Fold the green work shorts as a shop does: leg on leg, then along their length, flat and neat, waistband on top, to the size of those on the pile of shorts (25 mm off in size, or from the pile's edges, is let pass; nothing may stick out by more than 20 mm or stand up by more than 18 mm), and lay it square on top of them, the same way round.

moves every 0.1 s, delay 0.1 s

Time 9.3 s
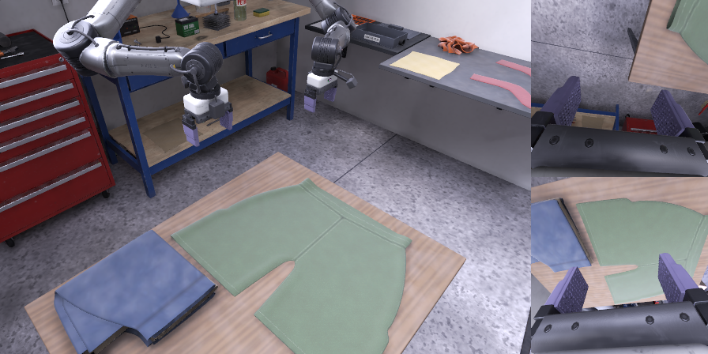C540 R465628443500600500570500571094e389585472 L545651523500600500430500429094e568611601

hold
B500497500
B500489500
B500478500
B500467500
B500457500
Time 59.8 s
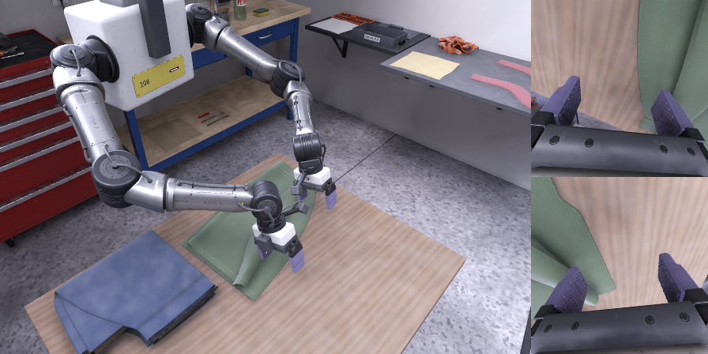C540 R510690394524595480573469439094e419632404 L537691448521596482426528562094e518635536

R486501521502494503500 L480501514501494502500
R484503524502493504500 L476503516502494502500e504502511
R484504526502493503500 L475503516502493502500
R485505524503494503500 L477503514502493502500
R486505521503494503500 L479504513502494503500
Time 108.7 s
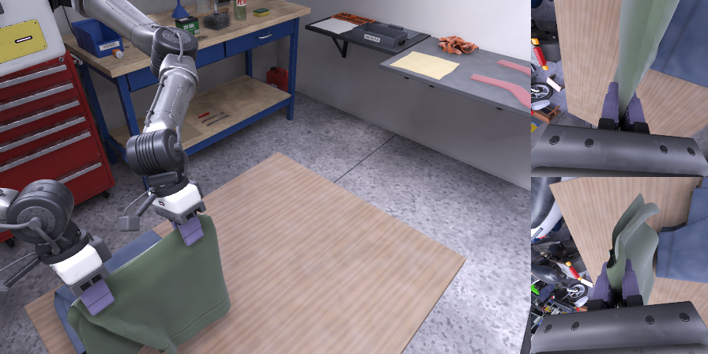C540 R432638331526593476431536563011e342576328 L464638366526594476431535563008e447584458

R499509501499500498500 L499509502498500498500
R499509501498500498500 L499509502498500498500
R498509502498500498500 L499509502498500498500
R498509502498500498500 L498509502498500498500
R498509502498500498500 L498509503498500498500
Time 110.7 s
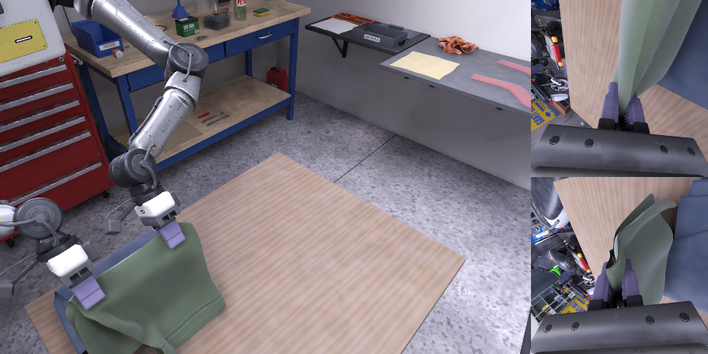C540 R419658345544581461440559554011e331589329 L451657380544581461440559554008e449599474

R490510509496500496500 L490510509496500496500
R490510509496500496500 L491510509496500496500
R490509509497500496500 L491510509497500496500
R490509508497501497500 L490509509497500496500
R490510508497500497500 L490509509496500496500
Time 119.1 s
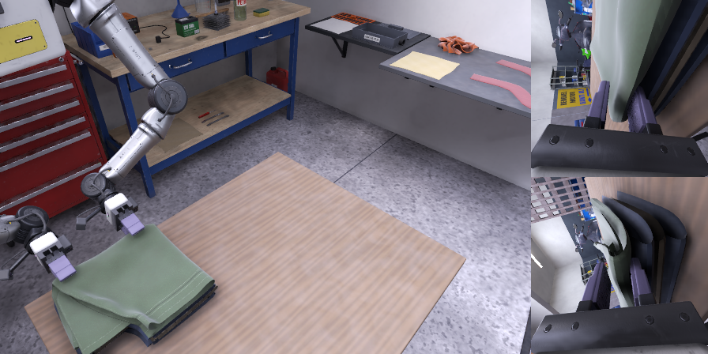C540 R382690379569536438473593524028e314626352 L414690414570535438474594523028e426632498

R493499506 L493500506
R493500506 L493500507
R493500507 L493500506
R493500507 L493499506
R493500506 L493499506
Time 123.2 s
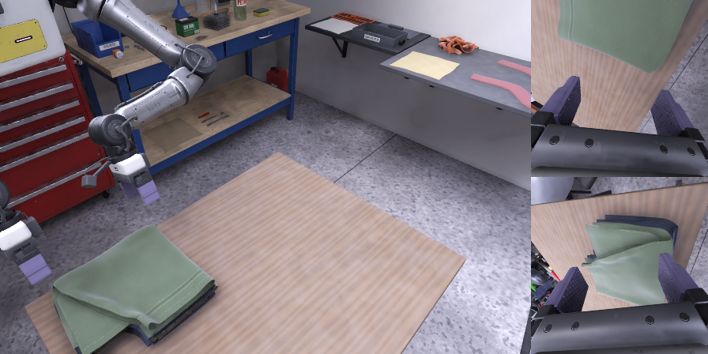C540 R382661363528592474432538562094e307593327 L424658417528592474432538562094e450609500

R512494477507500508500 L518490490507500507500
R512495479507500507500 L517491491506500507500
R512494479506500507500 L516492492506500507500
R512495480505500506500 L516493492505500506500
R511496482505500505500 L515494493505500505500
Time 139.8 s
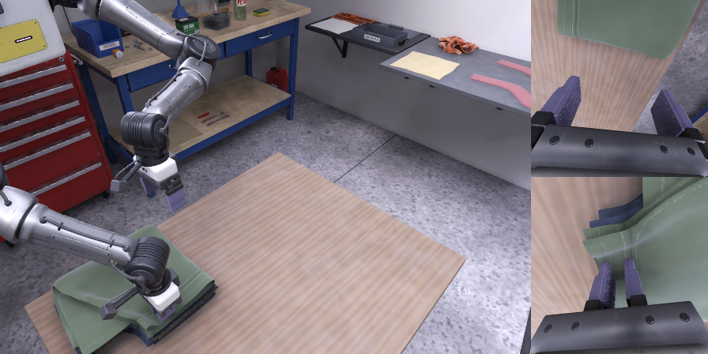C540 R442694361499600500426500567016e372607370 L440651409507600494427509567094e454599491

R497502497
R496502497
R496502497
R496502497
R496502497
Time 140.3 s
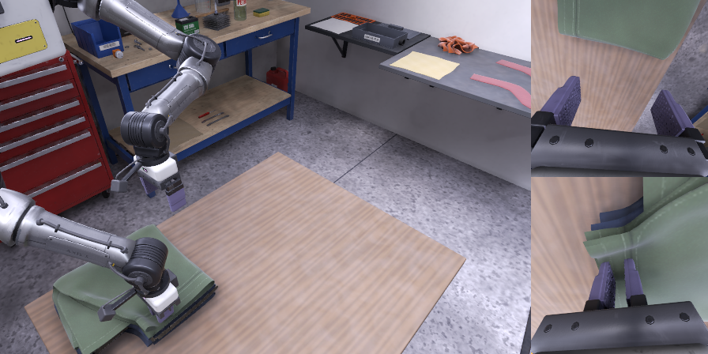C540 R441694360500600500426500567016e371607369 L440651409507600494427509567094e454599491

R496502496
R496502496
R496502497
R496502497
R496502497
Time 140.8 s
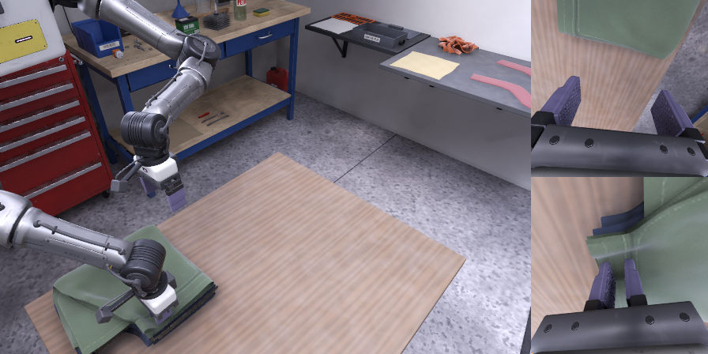C540 R440694359500600500426500567016e370607368 L440651409507600494427509567094e454599491

hold
hold
hold
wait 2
R497499499
R497496499
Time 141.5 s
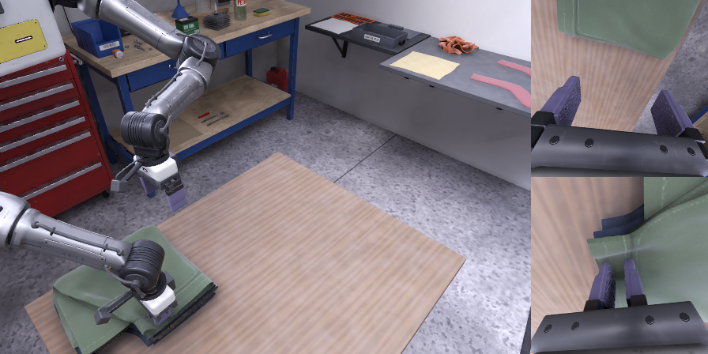C540 R440694358500600500426500567016e370607367 L440651409507600494427509567094e454599491

R497493498
R499490499
R500489500
R500488500500501500513
R499487499
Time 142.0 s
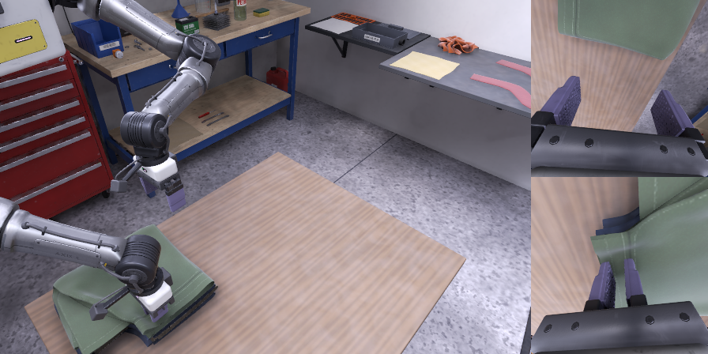C540 R439689358499600500426500567016e367606362 L440651408507600494427509567094e454599491

R498487499500500500526
R494487499e492492483
R490488499500500500539
R485488497
R482488498500500500536
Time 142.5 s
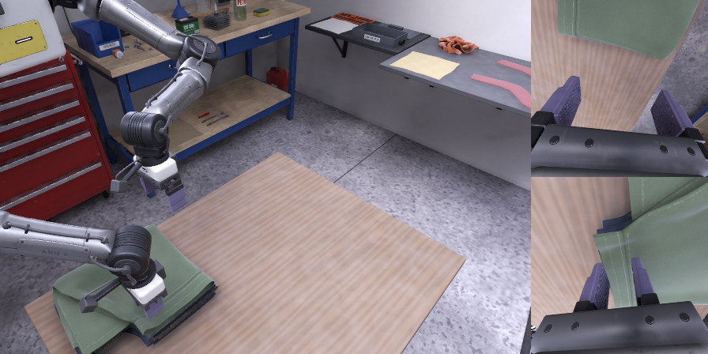C540 R435681357500600499426500567041e361602352 L440651408507600494427509567094e454599491

R478489498
R477490498500500500531
R476491497
R477492498501500500526
R479493498
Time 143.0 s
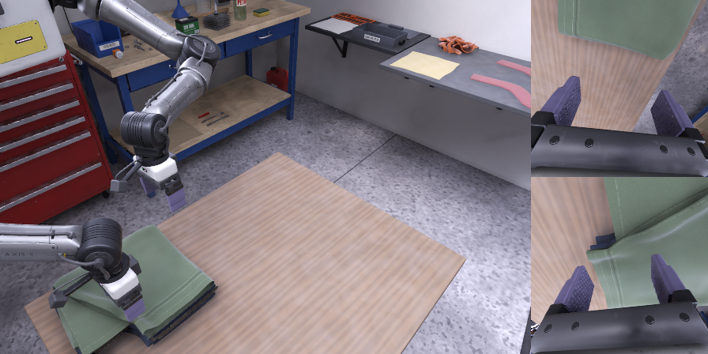C540 R424676356500600499426501567082e351600343 L440651408507600494427509567094e454599491

R483494499
R491497500
R497499500
hold
hold
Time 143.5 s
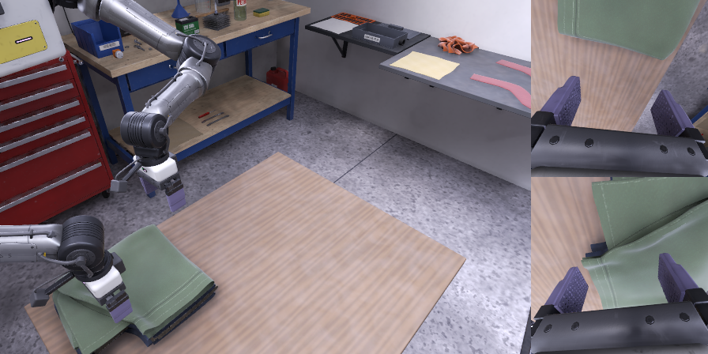C540 R418674356500600500426500567094e344598338 L440651409507600494427509567094e454599491

hold
R498502505500498500500
R496503509500495500500
R494505512500493500500
R494505513500493500500
R494506514500492500500
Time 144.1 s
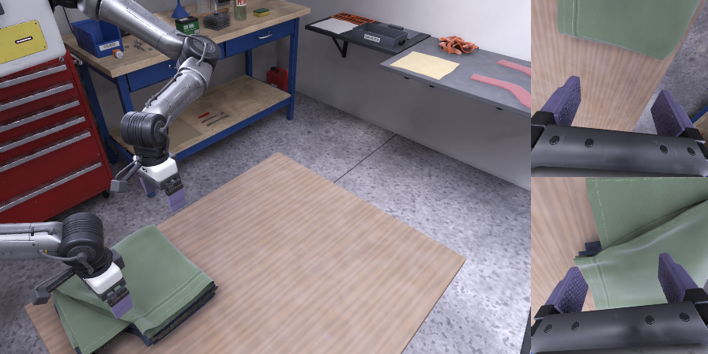C540 R417675359500600500422500563094e344599339 L440651409507600494427509567094e454599491

R494506515500491500500
R494508515500491500500
R494509514500490501500
R495510512500490501500
R496510511500490500500e503501503
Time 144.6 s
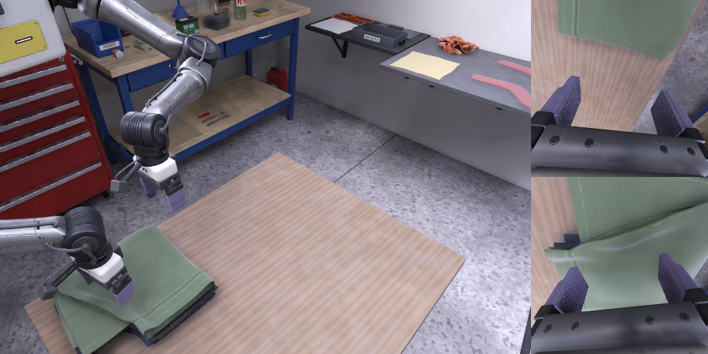C540 R414679366500600500413500549094e343601340 L440651408507600494427509567094e454599491

R497511510500492500500
R498511508500494500500
R498514507
R499514505
R500512504
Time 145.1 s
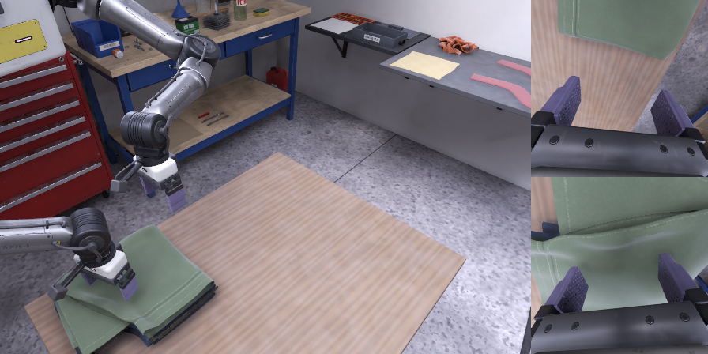C540 R412686371499600499407500537094e345603342 L440651409507600494427509567094e454599491

R500510503
R500509501
R500506500
R500504499
R500503500
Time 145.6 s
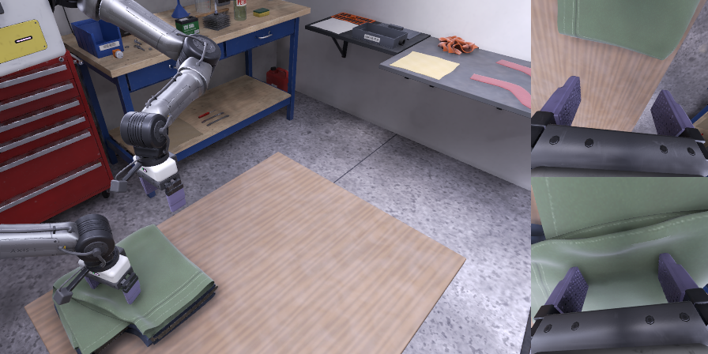C540 R412691373499600499407500538094e346606345 L440651409507600494427509567094e454599491

R500502500
hold
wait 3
R500501500
R500502500
hold
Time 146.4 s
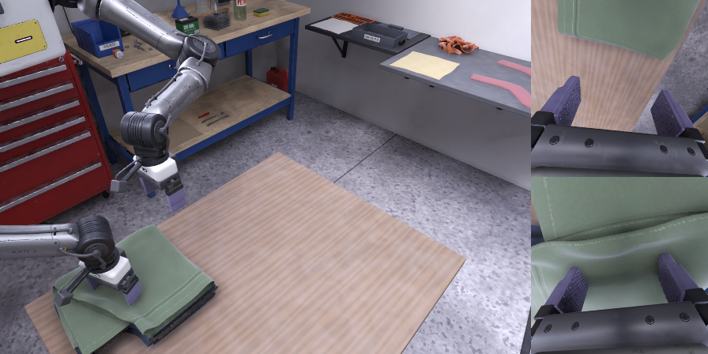C540 R412692372499600499407500538094e346607345 L440651408507600494427509567094e454599491

R500502500
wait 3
R500501500
hold
hold
R500501500
hold
hold
R499501499
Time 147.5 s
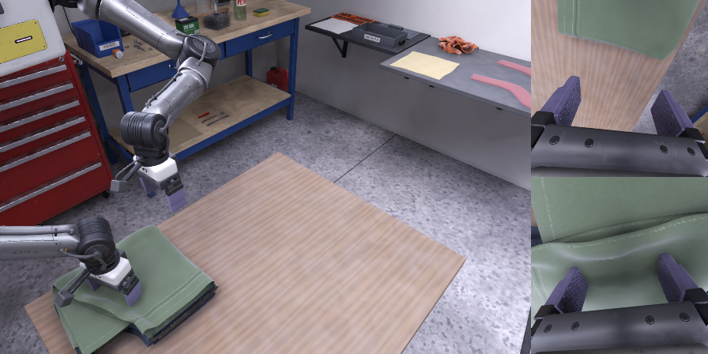C540 R412693372499600500407500538094e346607346 L440651408507600494427509567094e454599491

hold
R498501498
R498501497
R498501497
R498501497
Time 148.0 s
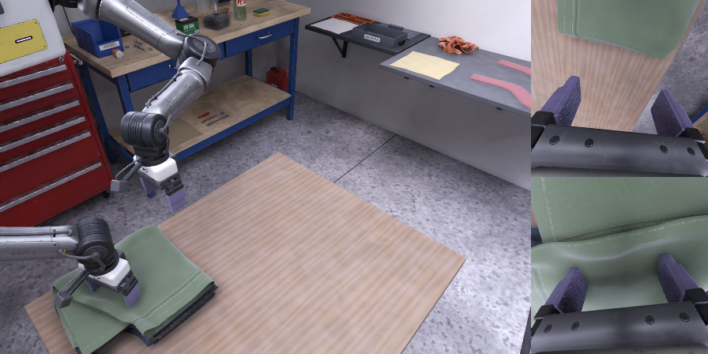C540 R412693372500600500407500538094e345607345 L440651409507600494427509567094e454599491

R498501497
R498501497
R497501497
R497501497
R497501497
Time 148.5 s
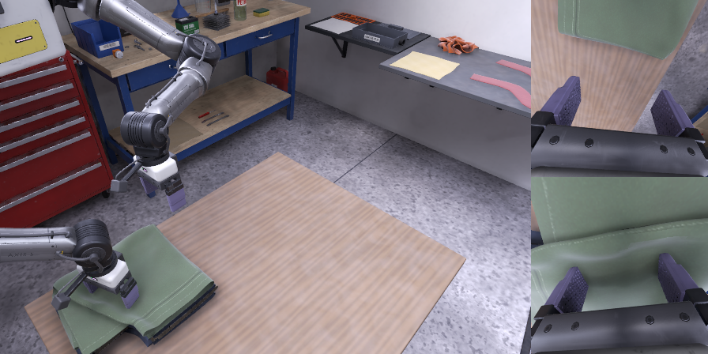C540 R411693371500600500407500538094e344607345 L440651409507600494427509567094e454599491

R498501497
R498501497
R498501497
hold
hold
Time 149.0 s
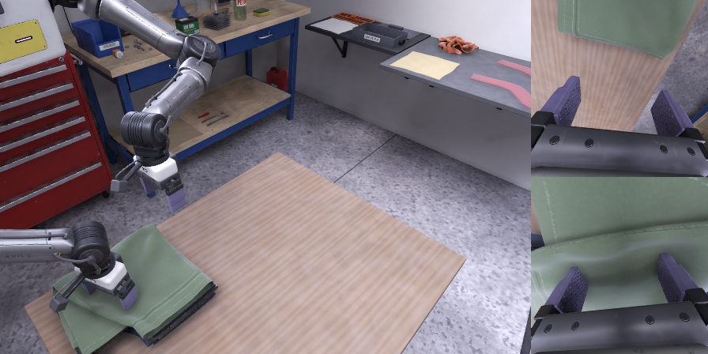C540 R410693370500600500407500538094e344607344 L440651409507600494427509567094e454599491

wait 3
R499497499
R499493499
R499491499
R500490499
R500489499
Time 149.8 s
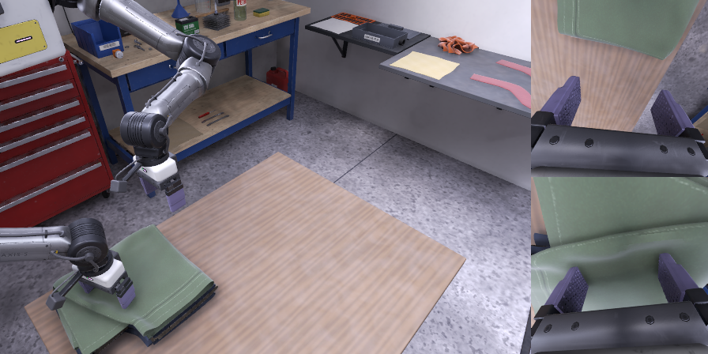C540 R410689369499600499407500538094e343605342 L440651408507600494427509567094e454599491

R499488499
R498488497500502500500
R498489495500503500500
R495489490500505500500
R491488484501507500500
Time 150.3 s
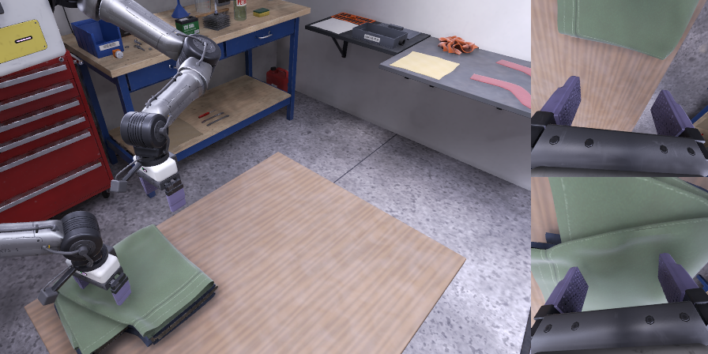C540 R409684368500600499409500540094e341603340 L440651409507600494427509567094e454599491

R488489480500508500500
R487491478500508500500
R489495481500507500500
R491498483500507500500
R492501486500508500500
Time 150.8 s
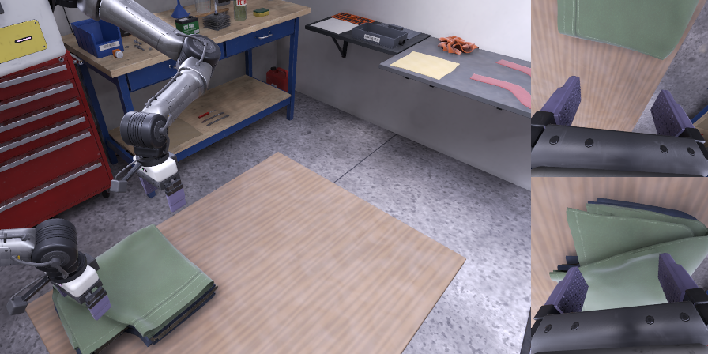C540 R403679357500600500416500554094e332599334 L440651408507600494427509567094e454599491

R492502487500508500500
R493503489500508500500
R494504491500507500500
R495505492500506500500
R497504494500505500500
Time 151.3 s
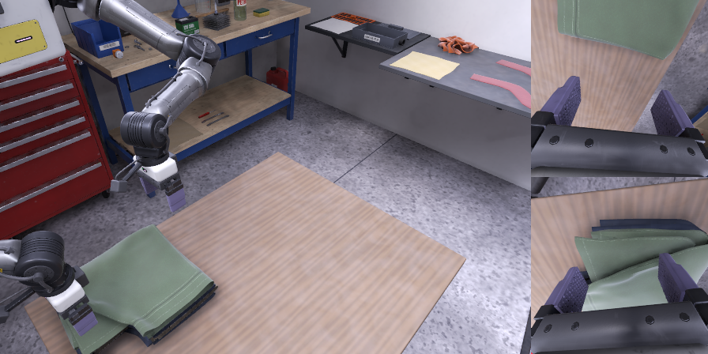C540 R399681351500600500424500564094e328599333 L440651408507600494427509567094e454599491

R499502496e500498499
R500501499e501497499
hold
hold
R499502501500500500491
R499505501500500500482
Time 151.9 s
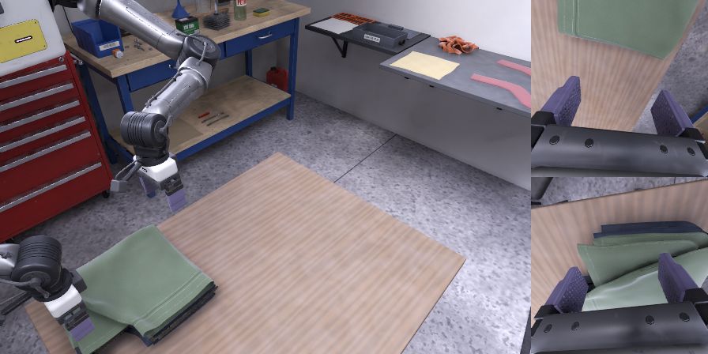C540 R399682350500600500426500567094e328599333 L440651409507600494427509567094e454599491

R499507502
R499507502500500500475
R499507502
R499508502500500500484
R499509502
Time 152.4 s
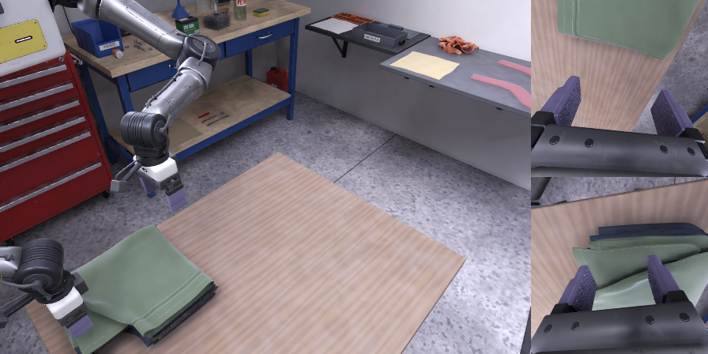C540 R398685351500600500426500567067e328600334 L440651408507600494427509567094e454599491

R499509502
R500508501
R500507500
R500507500
R500507500
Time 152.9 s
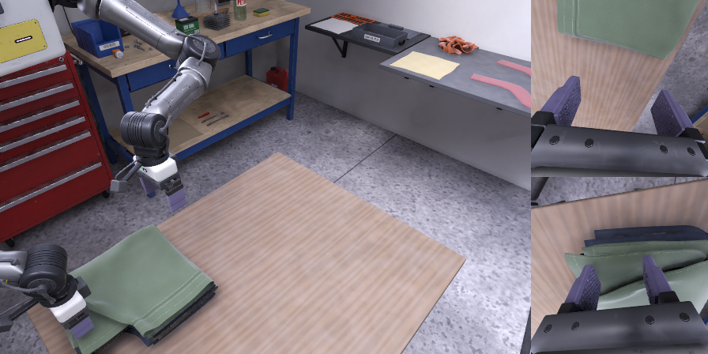C540 R398690352500600500426500567058e329603336 L440651408507600494427509567094e454599491

R500506501
R500506500
R500505500
R500503500
hold
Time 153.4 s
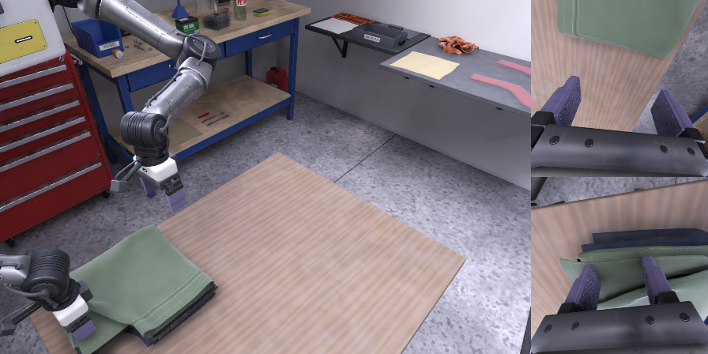C540 R398693352500600500426500567058e329604337 L440651408507600494427509567094e454599491

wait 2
R500501500
R500503500
R500504500
R500504500
hold
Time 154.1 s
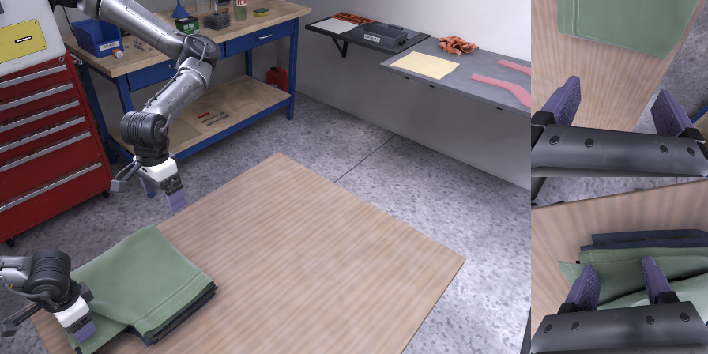C540 R398694352500600500426500567058e330605337 L440651409507600494427509567094e454599491

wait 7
R500502500
hold
hold
R499501500
R498501501
R498502502
R497502502
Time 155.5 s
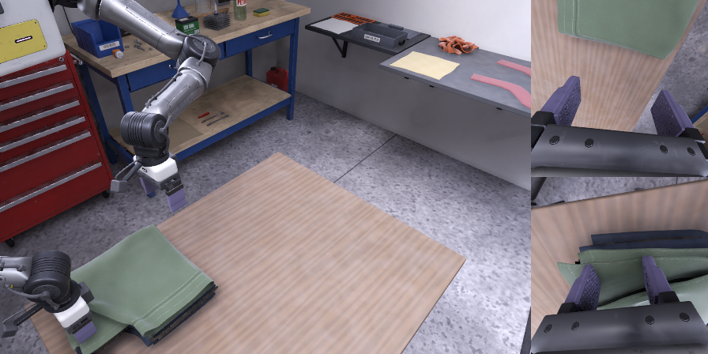C540 R398694352500600500426500567058e330605337 L440651408507600494427509567094e454599491

R497501503
R497502503
R497502503
R497501503
R496501503
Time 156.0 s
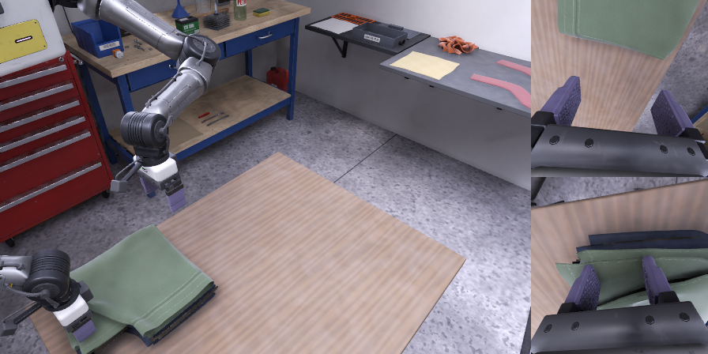C540 R397694353500600500426500567058e329605337 L440651408507600494427509567094e454599491

R496502503
hold
R497501502
R497501503
R497501503
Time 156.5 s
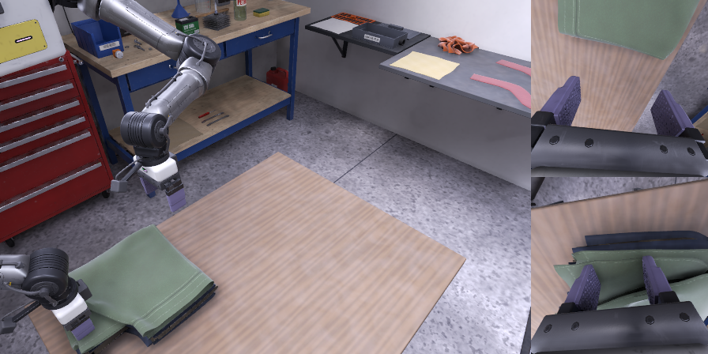C540 R396694354500600500426500567058e328605337 L440651408507600494427509567094e454599491

R497501503
hold
R497501502
R497501502
R497501503
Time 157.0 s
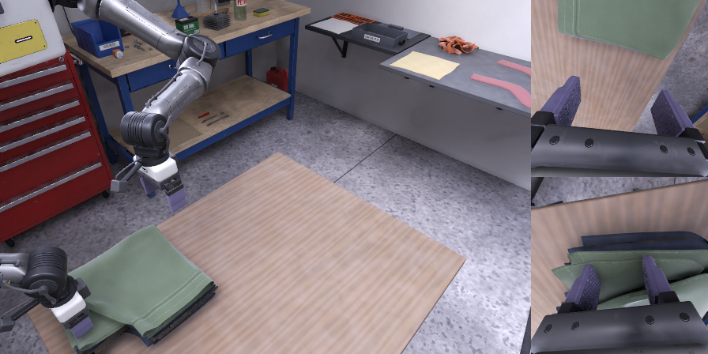C540 R395694355500600500426500567058e327606337 L440651408507600494427509567094e454599491

hold
hold
R499501501
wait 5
R499499501
R499496501
R500493500
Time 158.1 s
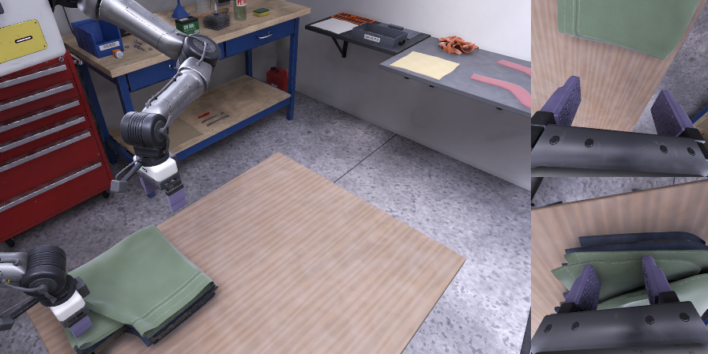C540 R394694355500600500426500567058e327606337 L440651408507600494427509567094e454599491

R501491500
R501490499
R500490499
R499488500
R499486499500500500509
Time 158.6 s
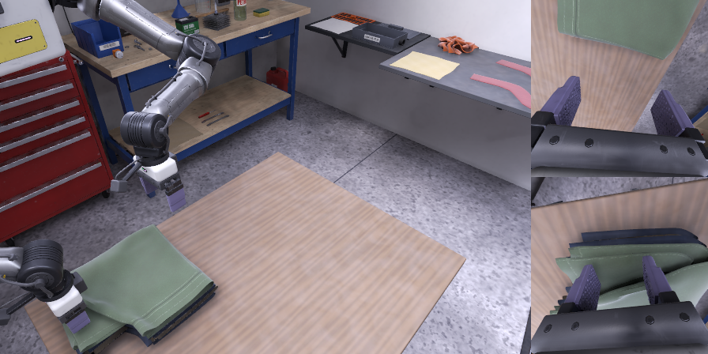C540 R394690355500600500426500567058e326604335 L440651408507600494427509567094e454599491

R500485499
R499485498500500500518
R497484496
R495483494501500500518
R494482492
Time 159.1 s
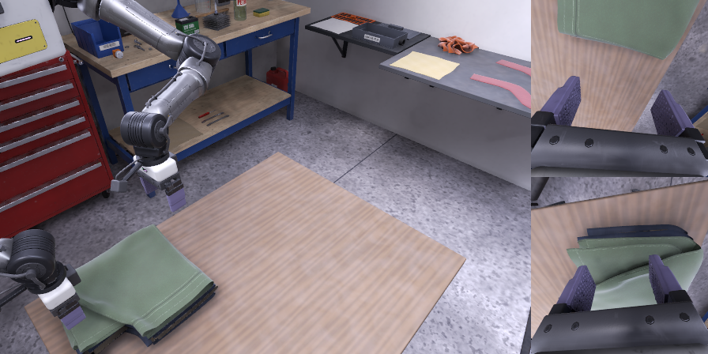C540 R393681354500600500426500567080e322598331 L440651409507600494427509567094e454599491

R493482490500500500510
R492482489
R491482489
R490482488
R490483487
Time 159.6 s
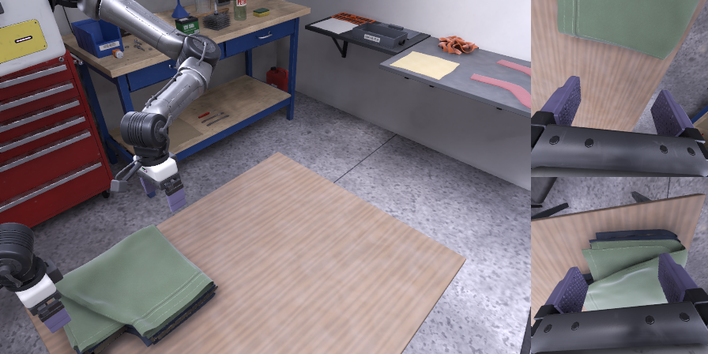C540 R389672349500600500426500567094e317594328 L440651409507600494427509567094e454599491

R491485488
R492486489
R493487490
R493489491e492489495
R496494495
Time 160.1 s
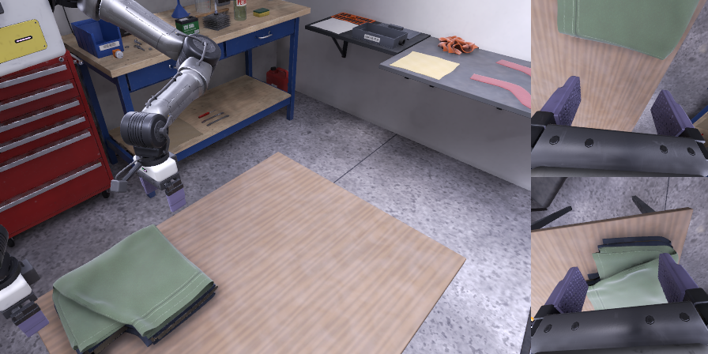C540 R385663343500600500426500567094e310588325 L440651409507600494427509567094e454599491

hold
R500500501
hold
L499501500500500501491
L497504501
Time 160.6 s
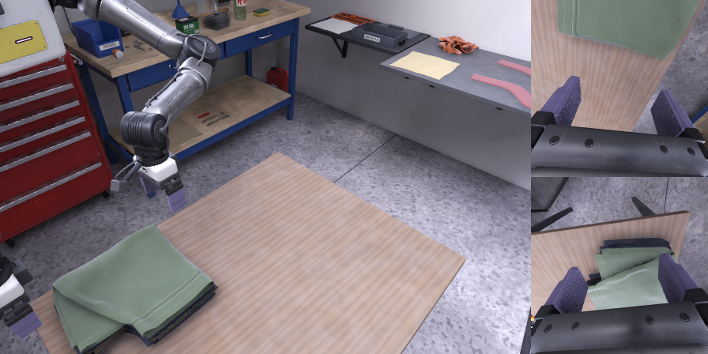C540 R384662342500600500426500567094e309586324 L440651408507600494427509567094e454599491

L493508503501500501482
L491511504
L490512504501500500480
L489513505501499501500
L488514505501499501489
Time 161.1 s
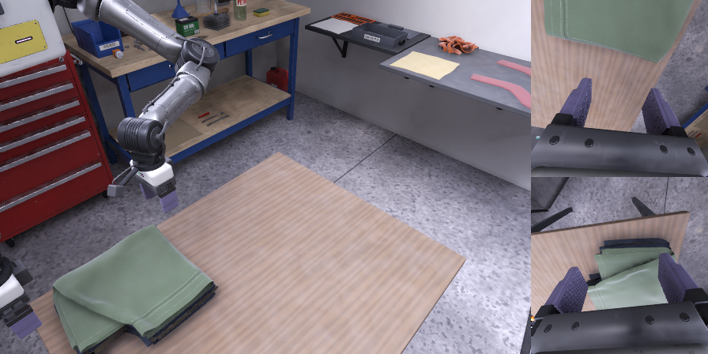C540 R384662342500600500426500567094e309586324 L436656410506600495426507567066e453602492

L488515505501500501500
L488516505501500501491
L488517505501500502500
L487517505501500502490
L488517505
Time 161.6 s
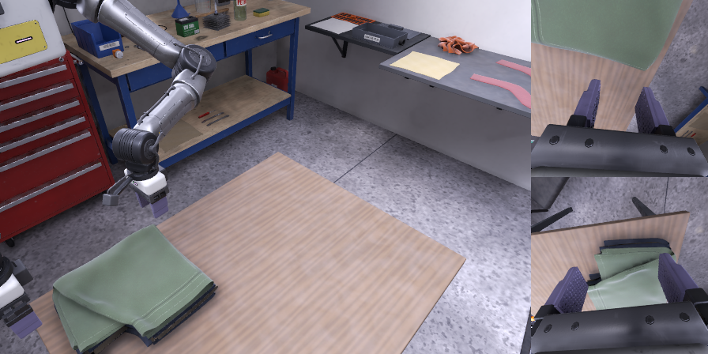C540 R384662342500600500426500567094e309586324 L429665413503600497426504567040e449608493

L489517505501500501490
L490518505
L491518504501500501491
L492518504501500502500
L493518504502500502500
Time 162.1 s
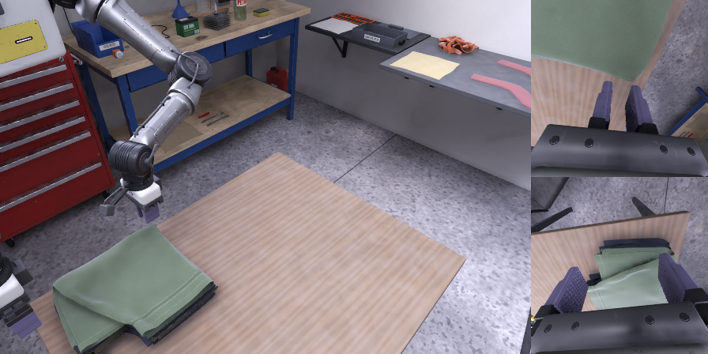C540 R384662342500600500426500567094e309586324 L424674415501600499426501567021e446612493

L494517504
L494516503
L495516503
L496515503
L497514502
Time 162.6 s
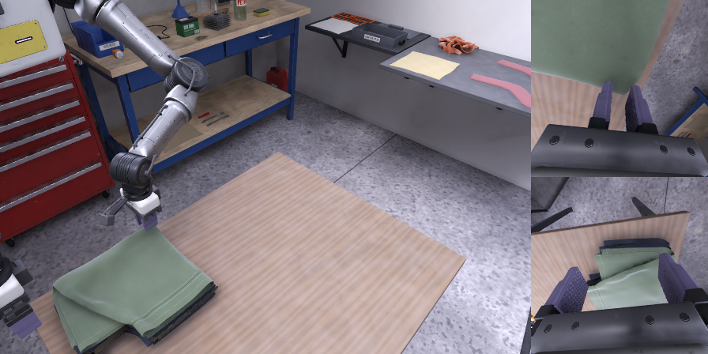C540 R384662342500600500426500567094e309586324 L421683417500600500426499567021e443616493

L498512501
L499510501
L500508501
L500507500
L500506500
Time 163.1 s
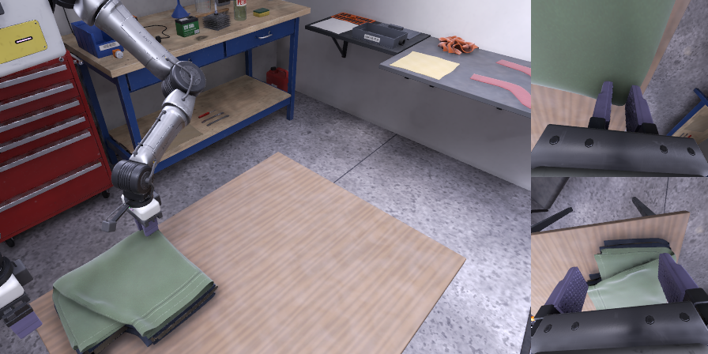C540 R384662342500600500426500567094e309586324 L420689418500600500426499567021e441618493

L500505500
L500504500
hold
hold
hold
L500502500
